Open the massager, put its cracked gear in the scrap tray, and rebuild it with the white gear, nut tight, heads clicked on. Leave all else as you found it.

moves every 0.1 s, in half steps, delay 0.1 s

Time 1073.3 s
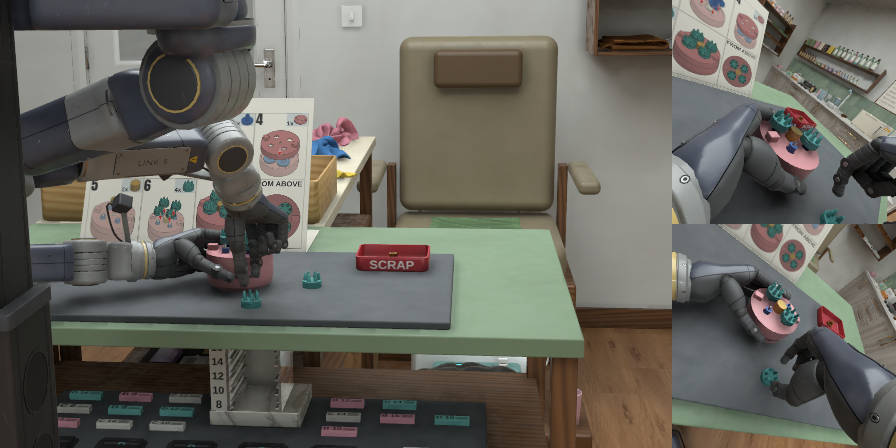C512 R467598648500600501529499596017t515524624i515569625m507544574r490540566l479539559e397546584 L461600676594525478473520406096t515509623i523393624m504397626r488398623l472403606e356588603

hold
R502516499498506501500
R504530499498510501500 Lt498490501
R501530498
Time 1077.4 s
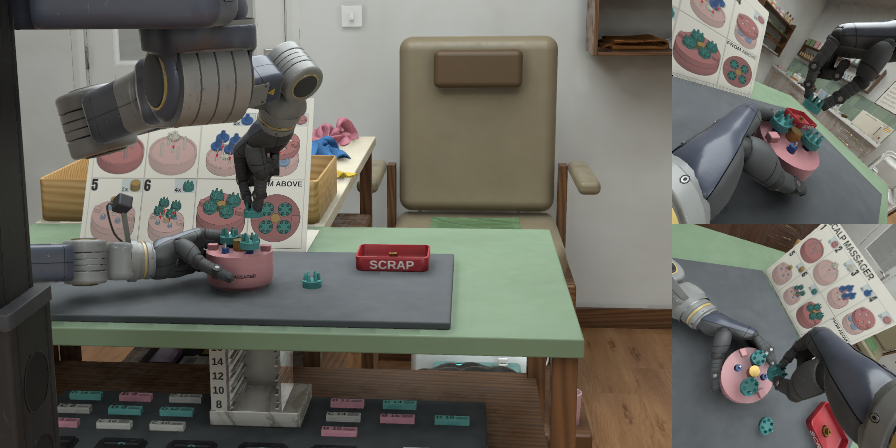C512 R467580680499600497447502585005t515533624i515562625m506545562r490543556l478541551e421538620 L461600676594525478473520406096t515509623i523394624m505397626r488399623l472403606e356588603

R500536500501474502500e522512510
R499516498
Lt498489501i496507502m500513500r501504501
hold
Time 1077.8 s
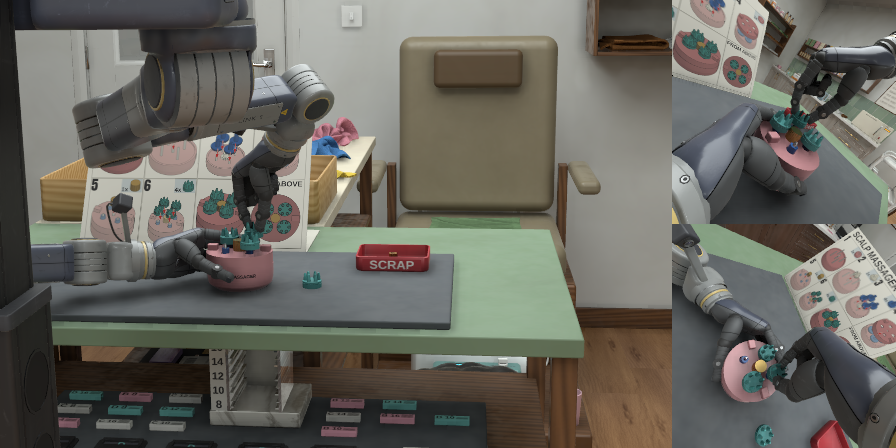C512 R467586681499600498435501576005t515533624i515562625m506545562r490543556l478541551e425541622 L461600676594525479473520406096t515509623i523394624m505397626r488399623l472403606e356588603

hold
R501500498502500501500
R501502498
R501506498501500502500
R501508498
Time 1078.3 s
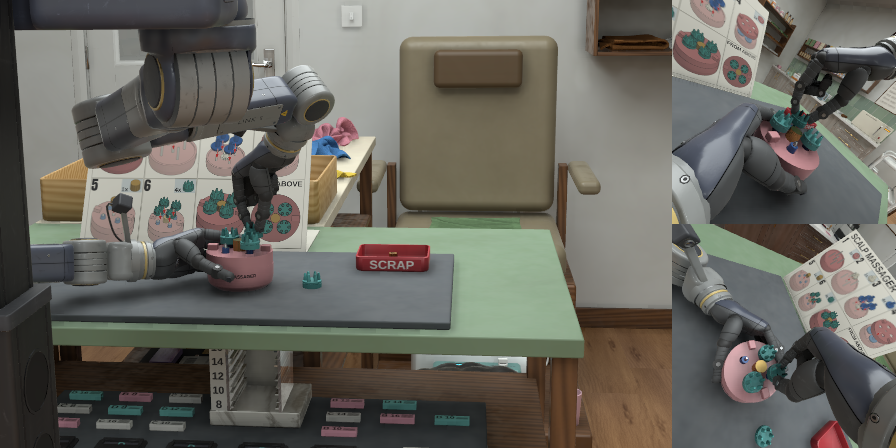C512 R467586681498600499435500576005t515533624i515562625m506545562r490543556l478541551e425542622 L461600676594525478473520406096t515509623i523393624m505397626r488398624l472403606e356588603

R499512498
R499516498
R499520498
R500524500
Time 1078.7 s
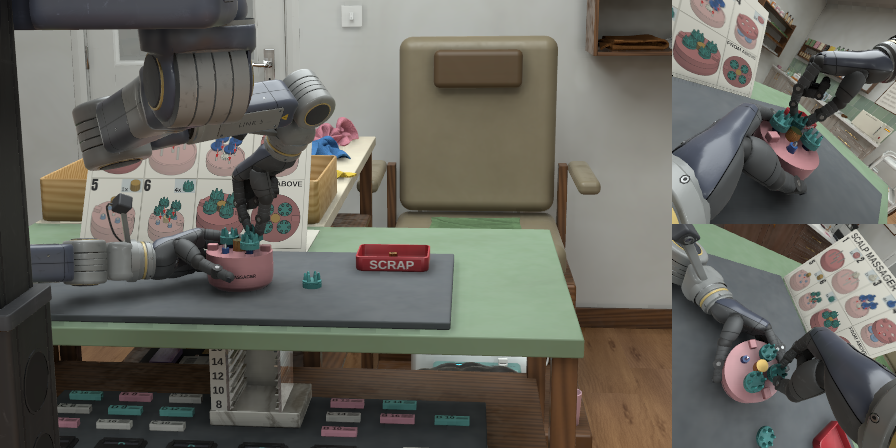C512 R467588680497600499435499576005t515533624i515562625m506545562r490543556l478541551e425542622 L461600676594525479473520406096t515508623i523393624m505397626r488398624l472403606e356588603

hold
hold
R502508499 Lt499491502i496508503m500515501
R502502499
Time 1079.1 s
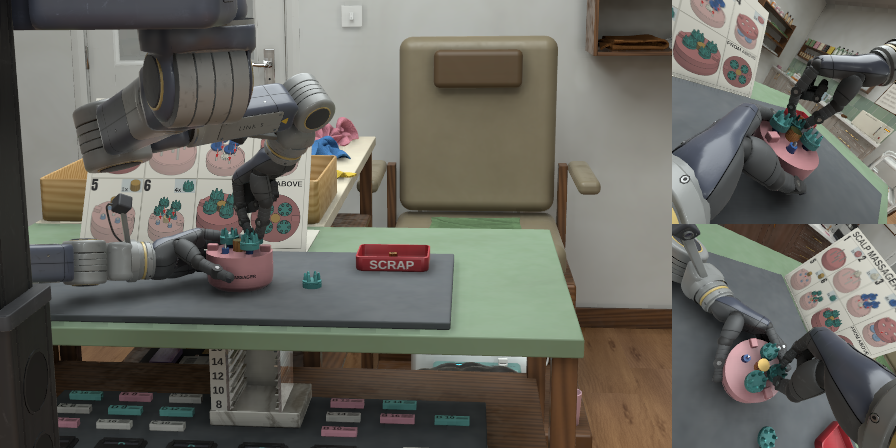C512 R467589680498600499435499576005t515533624i515561625m506545562r490543556l478541551e426543622 L461600675594525479473520406096t514508623i523393624m505397626r488398624l472403606e356588603

R502498499
R501496498
R499494498 Lt500488502m500512501r500503500
hold
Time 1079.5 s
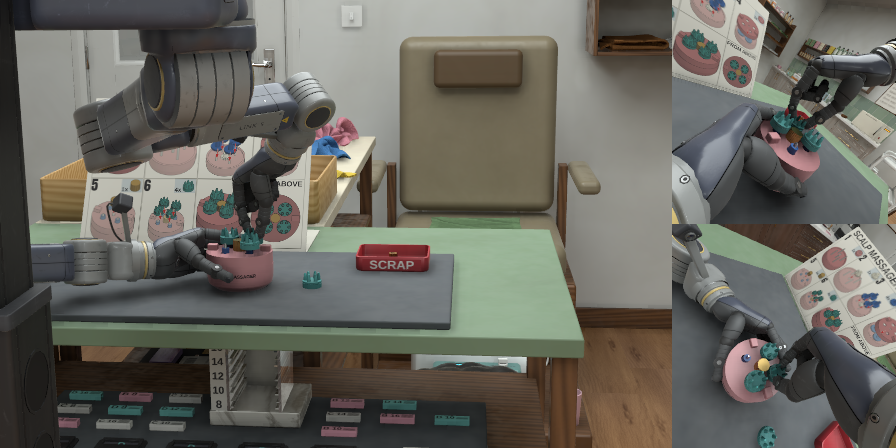C512 R467589681498600498435500576005t515533624i515562625m506545562r490543556l478541551e426543622 L461600676594525478473520406096t515511623i523395624m505399626r489400624l472403606e356588603

hold
Rt502516494i503483494
Rt501506498i501494498
Rt500499500i500501500
Rt500498500i500502500
Rt500497500i500503500
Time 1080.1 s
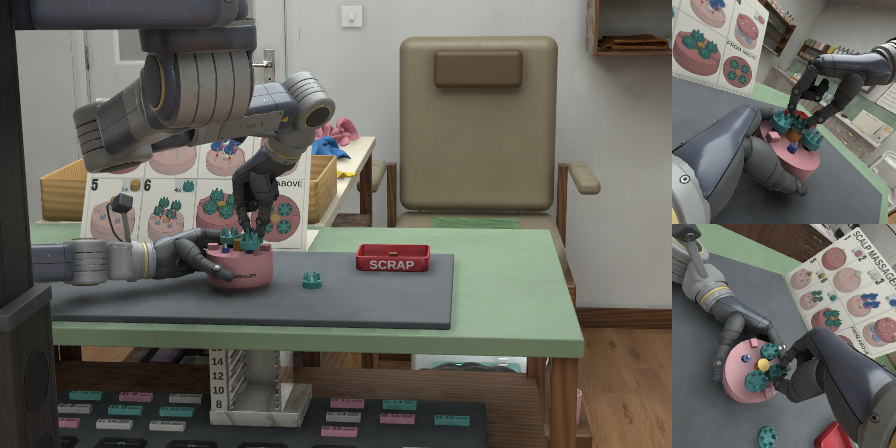C512 R467588681498600499435499576007t514532624i515563625m506545562r490543556l478541551e425543622 L461600676594525479473520406096t516510623i523394624m505398626r488399623l472403606e356588603

Rt500496500i500504500
Rt501493500i500506500m500499505r500498504l500499502
Rm500499506r500499503l500498505
Rm500500506r500498507l500499504 Lt498489501m500513500r500504501
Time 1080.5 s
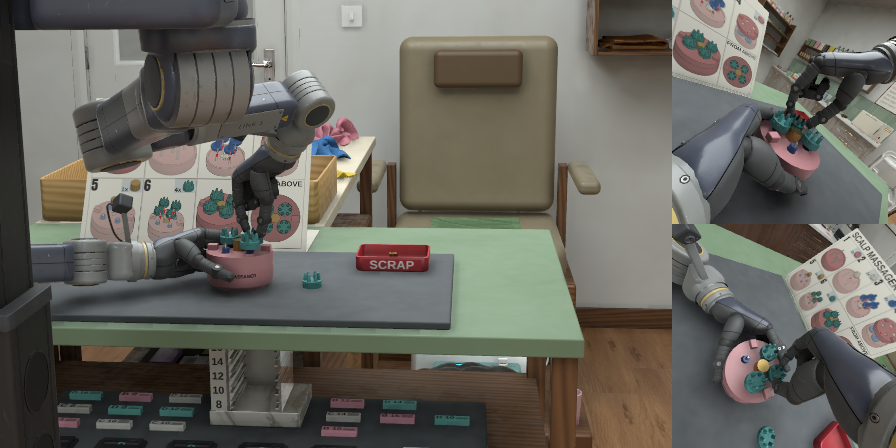C512 R467588681497600499435499576014t514527624i515567625m506545563r490543556l478541551e425543622 L461600676594525479473520406096t516510623i523394624m505398626r488399623l472403606e356588603

Rm500500506r500500504
R501498498m500500502r500500504l500500502
R501482498m500500502r500500502
R502462499i500501500m500500504r500499504l501499504e498476507
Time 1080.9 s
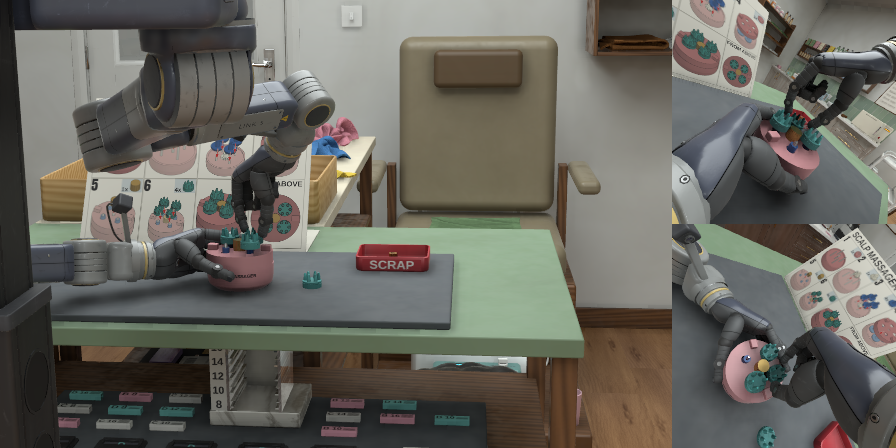C512 R467588680497600499435499576019t515523624i515570625m506544571r490541563l478540556e425543622 L461600676594525478473520406096t516508623i523393624m505397626r488398623l472403606e356588603

R508446498502506499500t500506499i500495499m500500503r500499502l501499502
R517440493502512499500t500501500i500499500m500500503r500499502l501499502 Lt496491501i496509503m500515501r501505501
R542468486499514498500t500507499i500493499m501500500r500500499
R565506481499516498500t500498501i500501501m500500501r500500501l500500501
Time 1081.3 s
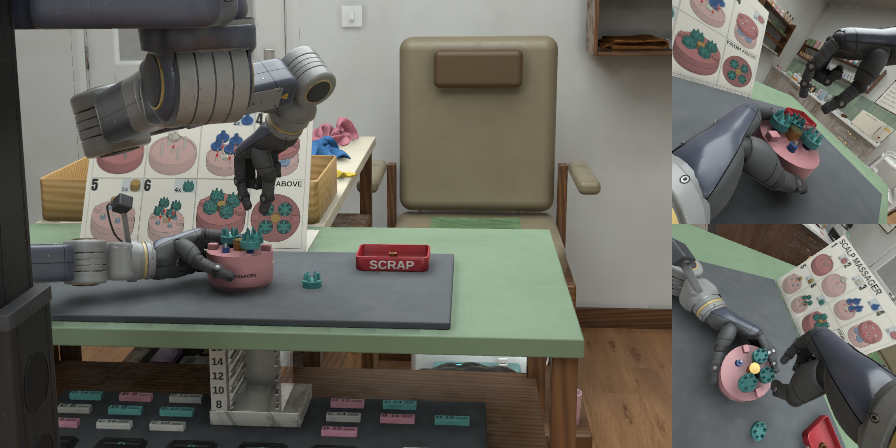C512 R468577680498600500439499579015t515526623i516568625m506543573r490540566l479539559e425538623 L461600676594525478473520406096t517508623i523393624m505397626r488398623l472403606e356588603

R571540479499516498500t500506499i500494499m500500499r500500499l500501500e533518513
R563562481500514500500t500496501i500503501m499500501r500500501e529524508
R552570485502514499500m500500501e525532501
R542570487501514498500e520534496
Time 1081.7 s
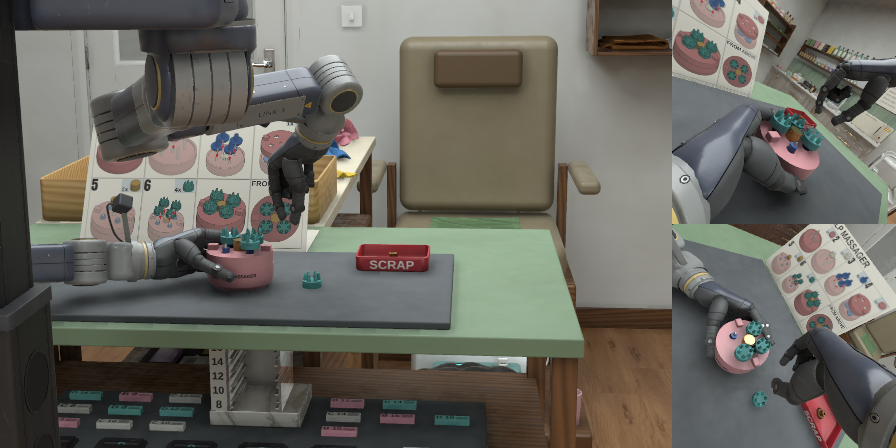C512 R482584676499600500448500586011t515529623i516566625m506543573r490540566l479539559e431541626 L461600676594525478473520406096t516509623i523393624m505397626r488398623l472403606e356588603

R530560489499514498500e508528493
R517544493499514498500e500520492
R507522496501510498500
R501506498
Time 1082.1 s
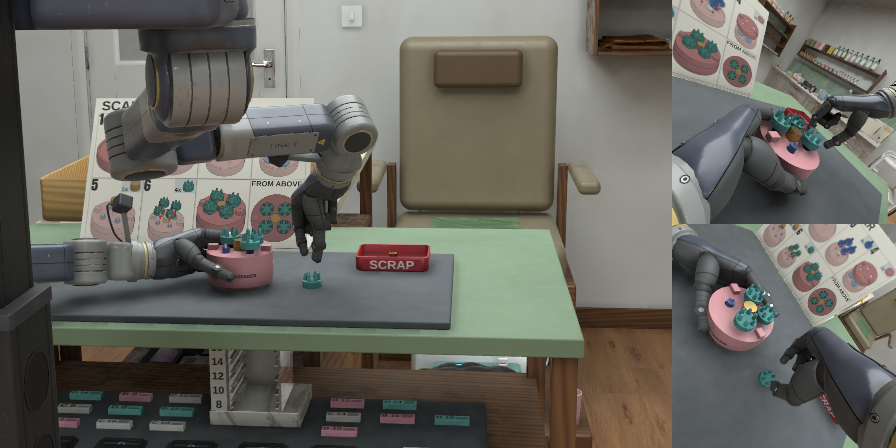C512 R489597674500600500458500591017t515524624i516569626m506543575r490540566l479540559e434547625 L461600676594525479473520406096t516509623i523393624m505397626r488398623l472403606e356588603

hold
hold
R499506498500512500500
R499514498500526500500
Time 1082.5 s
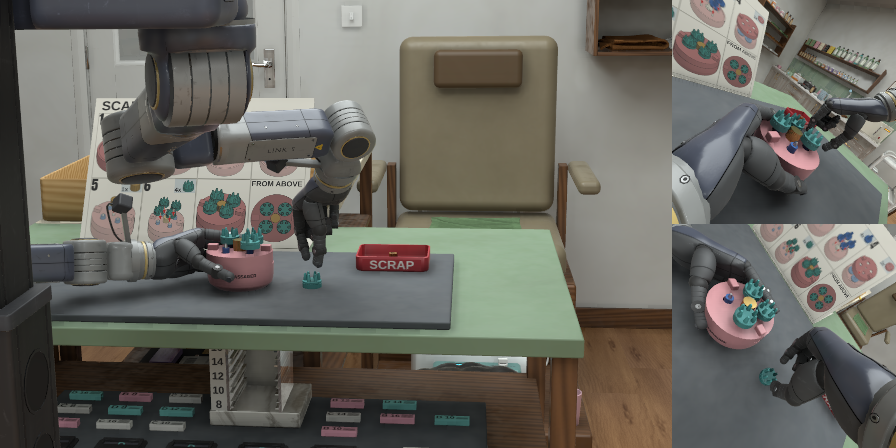C512 R489598674501600500459500591017t515524624i516569626m506543575r490540566l479540559e433547624 L461600676594525478473520406096t515509623i523393624m505397626r488398623l472403606e356588603

R499518498500530500500
R499520498500530500500
R501518498501532502500e475498487
R501516498500530500500e476494488
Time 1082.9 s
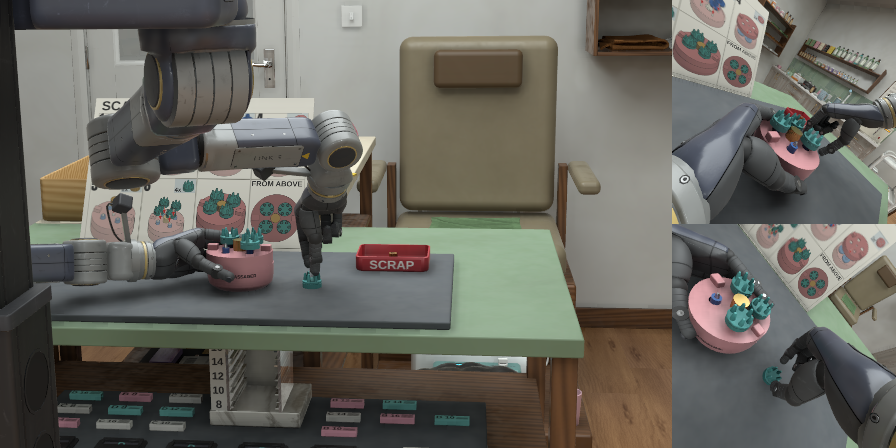C512 R489602674500600500479500598017t515524624i516569626m506543575r490540566l479540559e428549621 L461600676594525478473520406096t515509623i523393624m505397626r488398623l472403606e356588603

R499512498500518500500
R498508501
hold
hold
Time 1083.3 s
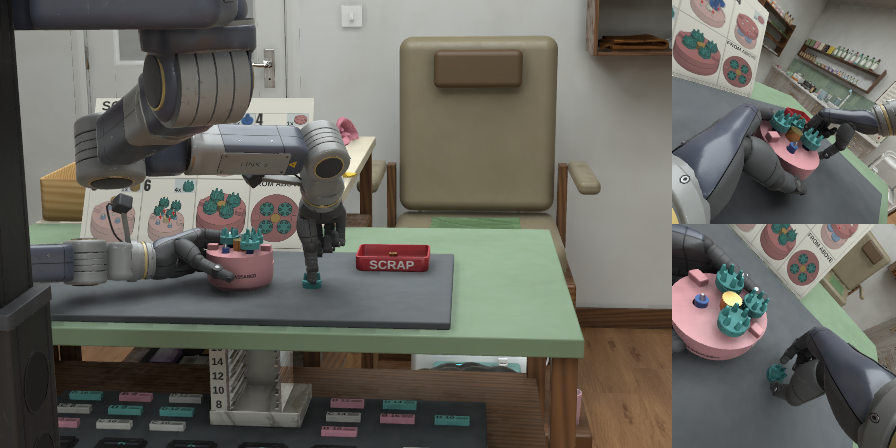C512 R489605674500600500494500600017t515524624i516569626m506543575r490540566l479540559e425548619 L461600676594525478473520406096t515509623i523393624m505397626r488398623l472403606e356588603

Rt500505500i500495500
hold
R501500498t500505500i500494500
Rt500504500i500494500
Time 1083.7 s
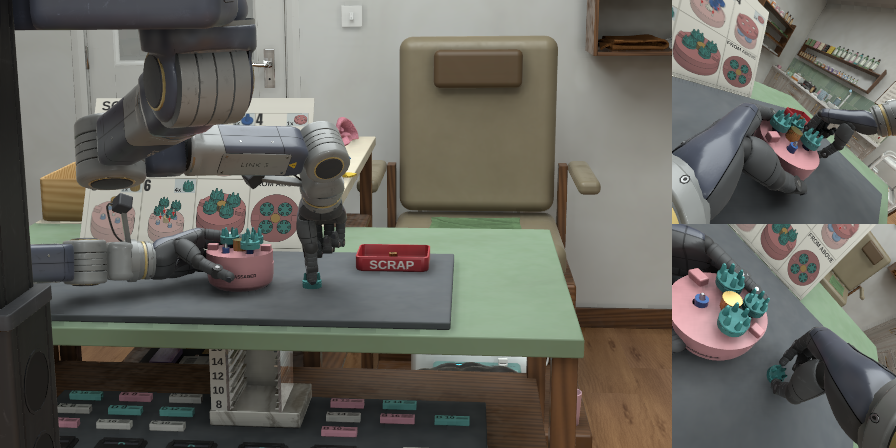C512 R489605674500600500493500600011t515528624i516565626m506543575r490540566l479540559e425548619 L461600676594525478473520406096t515509623i523393624m505397626r488398623l472403606e356588603

Rt500504500i500494500
Rt499502500i500493500
Rt500504499i501493498
Rt501514496i502485495m500500497r500500497l500500498
